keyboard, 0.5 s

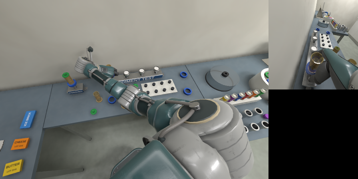R -159 614 518, 1 91 43, 100 2 -5, 47, tips 12 12 124, 24 72 125, 6 75 126, -10 42 56, -22 42 51. Base. Head -38 58. Camera 709, 0 85 53, 100 0 0

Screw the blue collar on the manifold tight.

> d1 q38 z10 thumb -1 -9 0 index 0 6 0 middle 0 7 1
